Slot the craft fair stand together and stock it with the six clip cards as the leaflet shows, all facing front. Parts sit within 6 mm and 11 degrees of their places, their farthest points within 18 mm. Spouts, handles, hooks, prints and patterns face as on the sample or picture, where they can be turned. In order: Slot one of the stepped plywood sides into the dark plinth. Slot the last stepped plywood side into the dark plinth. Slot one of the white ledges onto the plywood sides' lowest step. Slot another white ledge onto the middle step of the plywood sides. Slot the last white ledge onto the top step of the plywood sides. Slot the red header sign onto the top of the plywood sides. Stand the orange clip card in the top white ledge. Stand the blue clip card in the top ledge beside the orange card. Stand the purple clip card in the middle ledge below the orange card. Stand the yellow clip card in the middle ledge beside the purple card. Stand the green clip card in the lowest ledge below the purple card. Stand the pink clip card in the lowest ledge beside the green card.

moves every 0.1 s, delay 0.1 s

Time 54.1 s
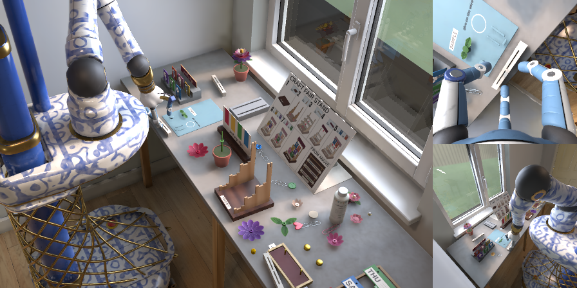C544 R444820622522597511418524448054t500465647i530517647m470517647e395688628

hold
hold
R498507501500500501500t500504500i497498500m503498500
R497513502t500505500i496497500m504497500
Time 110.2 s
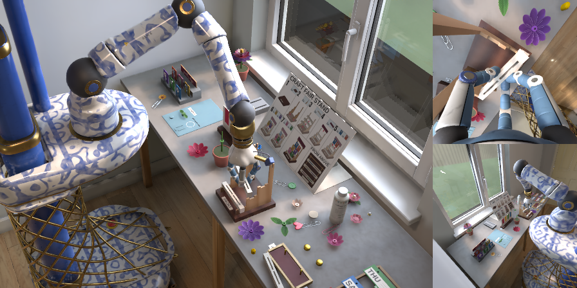C544 R517807530506599488411500454009t500483647i501509642m491506644e475691585

R501502499503493498500t501520490i491487492m516489489
R501503499503492498500t501519490i492488492m515490490e502495488
R501503499503492498500t501519490i493488493m514490490
R501503500503492498500t501518491m514491491
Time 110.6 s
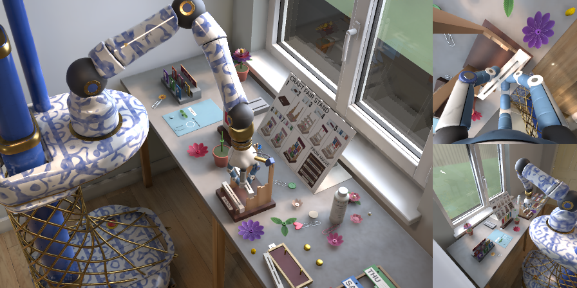C544 R518808530508599492415503447009t500482647i502509642m491506644e476690581

R500502499503493498500t501518491i494489494m513491491
R500502499503495498500t501518491
R500502499502496498500t501517492
R500501499501498499500t501517492m512491492
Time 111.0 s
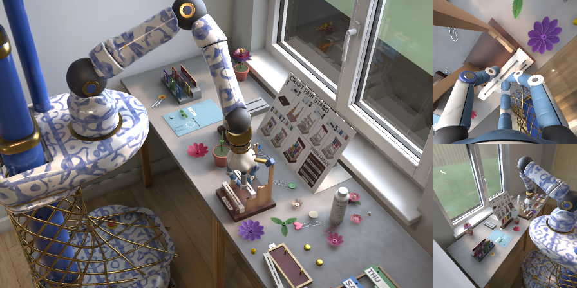C544 R518809530512599497421507439009t500483647i502509642m492507644e476688576

Rt501517491
Rt501517491
Rt501517491i494489494
Rt501517491
Rt501517491
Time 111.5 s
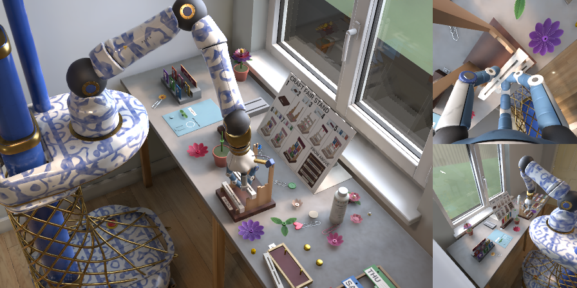C544 R518809529513599498422509437009t500482647i502509642m492507644e477687574

Rt501517491
Rt501517491
Rt501517491
Rt501517491
Rt501517491
Rt501517491
Rt501517491
Rt501517491
Rt501517491
Rt501517491
Rt501517491
Rt501517491
R500500500500502500500t501517491
R500500500501504500500t501517491
Rt501517491
Rt501517491
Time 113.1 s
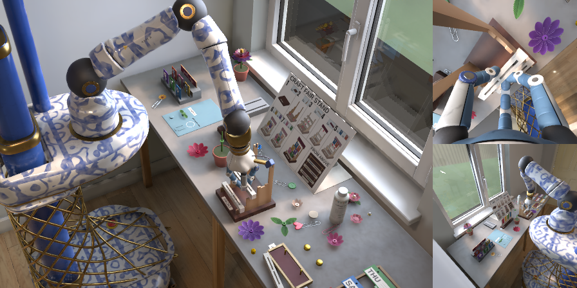C544 R518809530513599498421509440009t500482647i502509642m492507644e477688574

Rt501517491
Rt501517491
Rt501517491
Rt501517491
Rt501517491
Rt501517491
Rt501517491
Rt501517491
Rt501517491
Rt501517491
Rt501517491
Rt501517491
Rt501517491
Rt501517491
Rt501517491
Rt501517491
R500501500t501517491
R499502500499501501500t501517491
R499503500t501517491
R500504500t501517491
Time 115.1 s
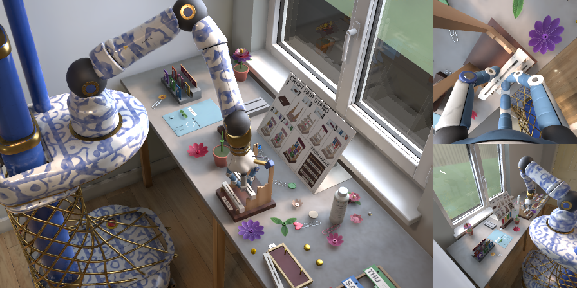C544 R518810529512599498420508441009t500482647i502509642m492507644e477688575

R500504500t501517491
R500504500t501517491
R500505500t501517492m511491493
R500506500t501517492
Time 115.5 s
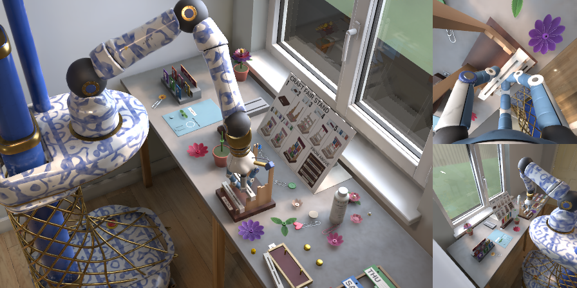C544 R518811529512599497420508441009t500482647i503509642m492507644e478689575

R500506500t501517492
R500506500t501517492
Rt501517492m512491492
Rt501517492m511491493
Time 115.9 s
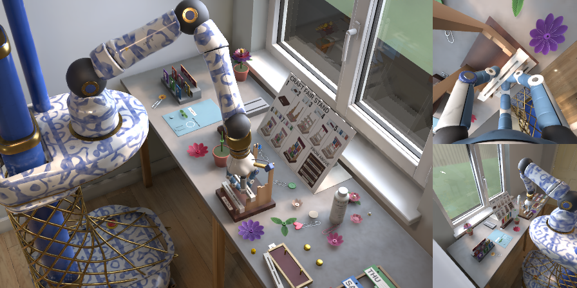C544 R518813529512599497420508441009t500482647i502509642m492507644e478691574

Rt501517492
R500502500t501517492
Rt501517491
hold
Rt501513494i495493496m508493495
R500501500t500504498i498497499m503498498
R500500500t500499500i501500500m499500500
Rt500499500i501500500m499500500
R500500500t500498500i502500500m499500500
Rt500498500i502500500m499501500
Rt500495500i508503501m494503500
Rt500494500i515504503m489505501
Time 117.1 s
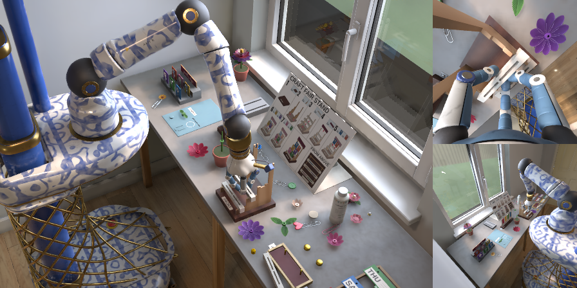C544 R518813529512599497420508441015t500479647i505510643m489508645e478691574

Rt500497499i517503503m491504501
Ri510501502m494502501
Ri504499501
hold
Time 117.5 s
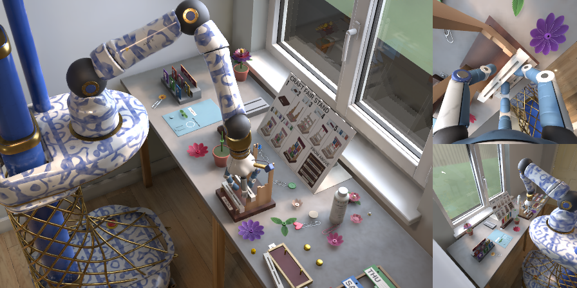C544 R518813529512599497420508441033t500475646i520514646m480513646e478691574

Ri501499501
R500498500t500496501i504501501m496502501
R499490499t500495500i506502500m495502500e497495504
R498483495499501499500t500496500i506502500m496502500e494490504
R494484480497503495500i503501500m498501500e494484491
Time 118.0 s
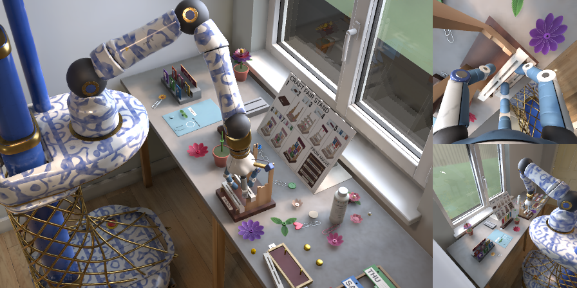C544 R518812529512599497420508441040t500472647i524514647m476514647e478690575

R490489463496505490500i501500500e496482475
R488493452495507488500i499500500e499485467
R489495449494508488500e501492468
R493496448494508490500
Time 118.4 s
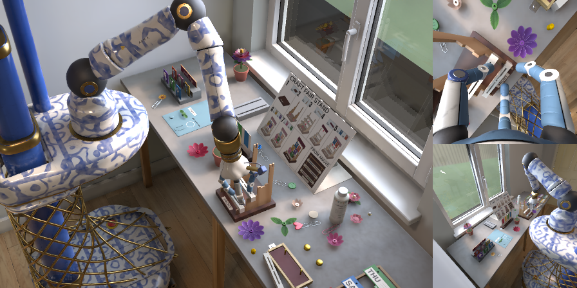C544 R514806515523597491417515446044t500470646i527515647m474515646e476683566

R498497448495507491500
R505498448497507494500
R512500449498508496500
R520504452501508499500e509519468
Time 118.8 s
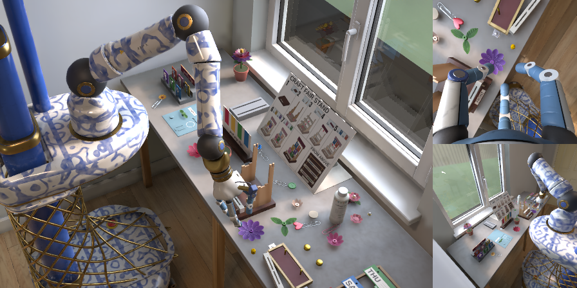C544 R514805492534592481414522455044t500470646i526515647m474515646e479685554

R526508455505506501500e511528467
R530512457508505502500
R532516461510505503500
R531520466510504503500
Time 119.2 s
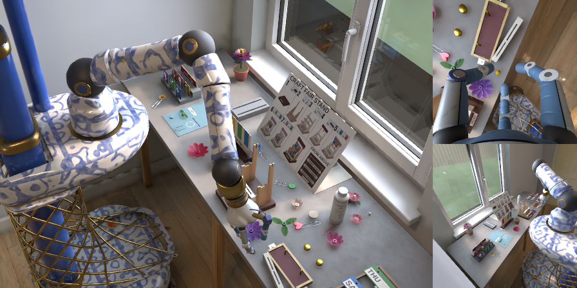C544 R524808472531594484410524465044t500470646i526515647m474515646e483697540

R527523473509503503500
R516523485506502502500
R506520495
R502512500
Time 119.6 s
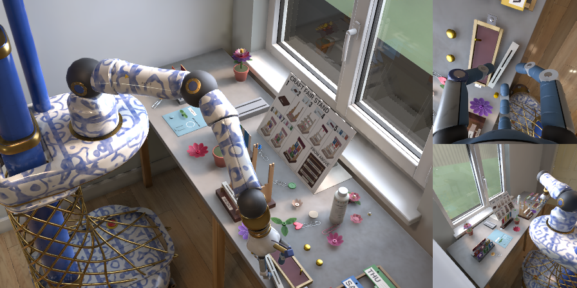C544 R535817461525597495407523472044t500470646i526515647m474515646e484716525

hold
hold
hold
hold
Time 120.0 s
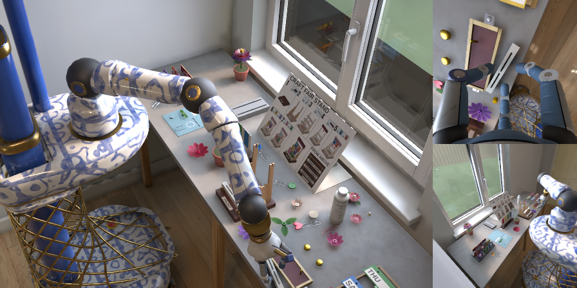C544 R535820461526596495407524472044t500470646i526515647m474515646e484718524

hold
R503501500500499499500t500502500i498499500m502499500
R505503499t500503499i496497499m504498499
R503506499t500501500i498499500m501499500
R501508500t500503499i495497498m504498498
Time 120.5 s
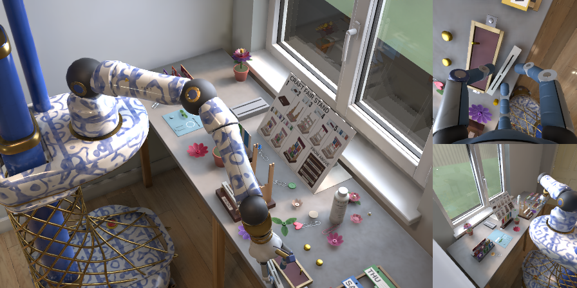C544 R536821461527596496407525472039t500472646i524514646m477513646e484719523

R501509500t500508498i490494496m509495496
R500509500t500500501i499499500m501500500
R500506500i504503502m496502502
R500503500
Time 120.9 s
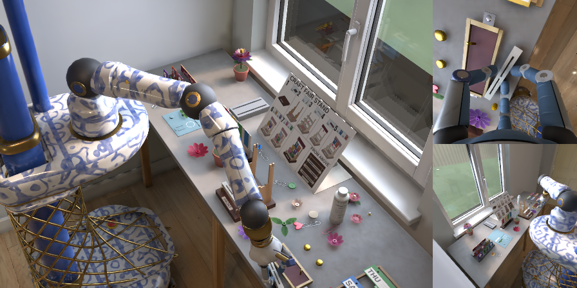C544 R537825461527596496407525472030t500475646i519511645m481511645e483722522

Ri504502501
hold
R500500500
hold
Rt500503500i498499500m502499500
Rt500506500i496498500m504498500
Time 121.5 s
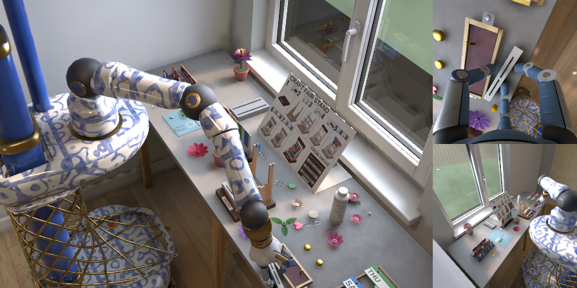C544 R537826461527596496407525472039t500473647i524514646m476513646e483723522

Ri496498500
Rt500506500i496498500m504498500
Rt500506500i496498500m504498500
Rt500506500i496498500m504498500
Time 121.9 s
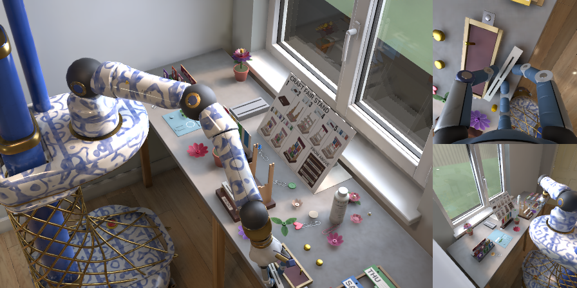C544 R537826461527596496407525472027t500480647i519511647m481511646e483723522

Rt500501499i496497500m504497500
Ri501500500m504497500
Ri501500500m504496500
Rm505496500
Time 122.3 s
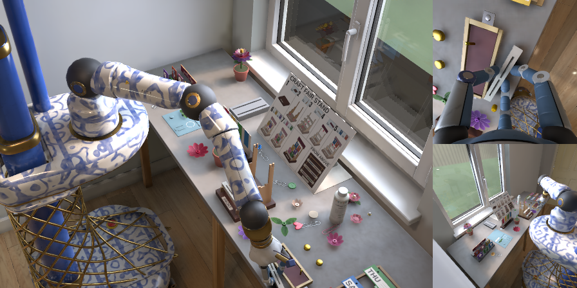C544 R537826461527596496407525472023t500481647i517510647m484510647e483723522

Rt500501500m505496500
Rt500501500m506495499
Rm506495499
Rm506494499
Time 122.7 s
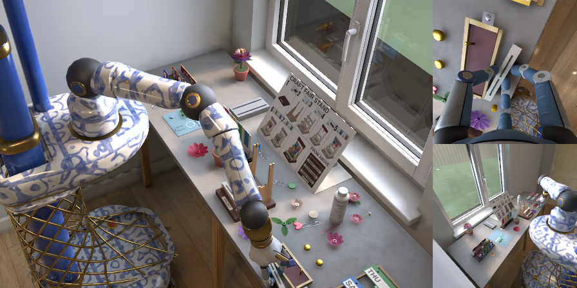C544 R537826461527596496407525472021t500479647i518511647m490508648e483723522

Rt500503499i499499499m502496498
Rt500508496i492495496m507493494
Rt500514494i486492493m513490490
Rt500516493i484491491m517487488
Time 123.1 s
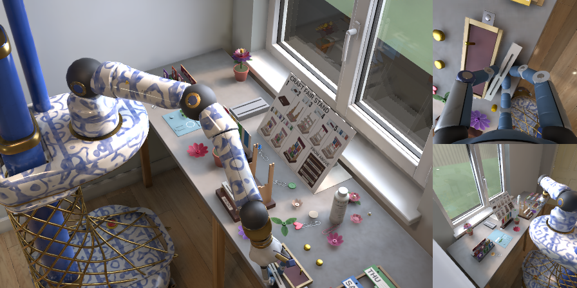C544 R537826461527596496407525472014t500480647i513508645m494508646e483723522

Ri490493494m512488491
Rt500515493i491493494
Rm509487492
hold
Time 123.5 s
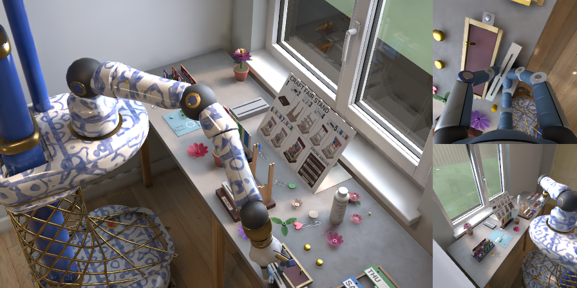C544 R537826461527596496407525472010t500481647i509507643m498507644e483723522

hold
R500491500
R499481500
R497472503499500499500m508486492e502477514
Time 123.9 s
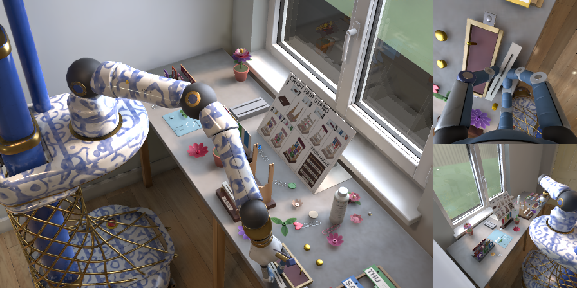C544 R537823461527596496407525472010t500481647i509507643m498507644e483722522

R493467508497500499500
R486462515495500498500
R479460521493500497500
R476460527492500497500
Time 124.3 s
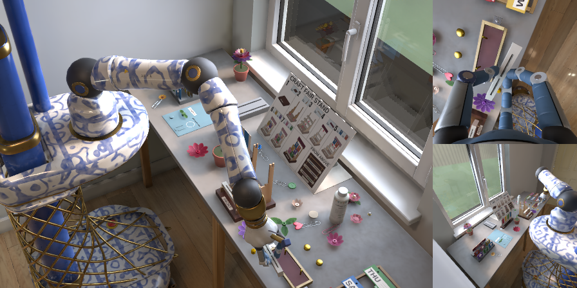C544 R532809465530595490408526470009t500481647i509507643m497507644e484708530

R477462530493499498500
R477465534494499499500m507486492e483455536
R478469538496499499500e480459536
R483478544498498499500e480466532
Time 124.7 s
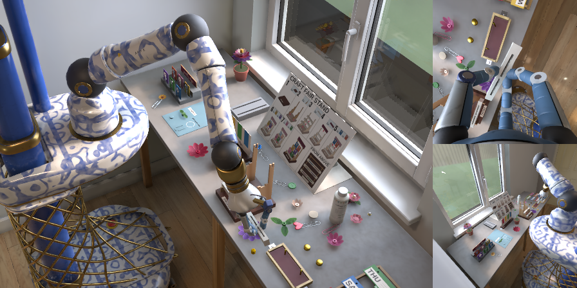C544 R522793478534592481410527467009t500481647i509507643m497507644e478685545

R487487548500497500500m507485493e481473529
R493495551502497503500e485483530
R500499552503497505500e490492532
R506502552503498508500e496502537
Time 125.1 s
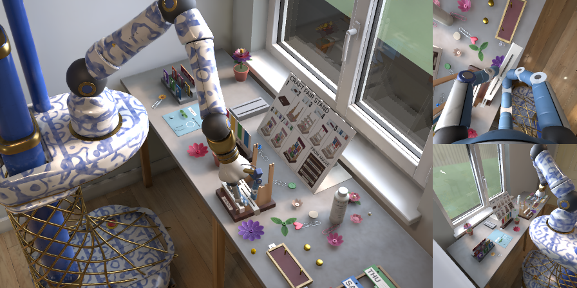C544 R518788499534592482411526463009t500481647i509507643m497507645e470673559

R509504551503499511500e500511542
R513504551504499512500t501516492m506484492e502519544
R514505549503499513500
R514509544503499513500
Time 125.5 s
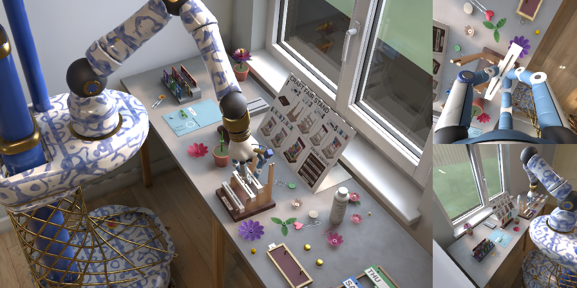C544 R522789521520597488408514462009t500481647i509507643m497507645e469677576

R512514536502500511500
R508517520502500506500
R503518507
R500511501
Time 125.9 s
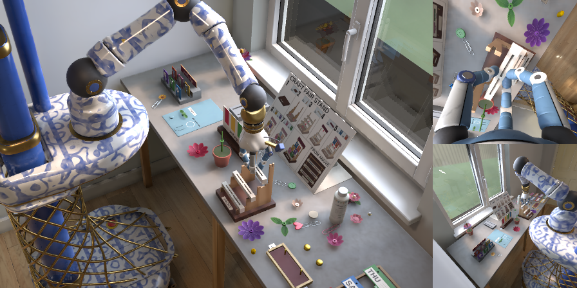C544 R525796534507599490408502462009t500481647i509506643m497506645e472687586

hold
Rt501516492m505484493
R500500499
hold
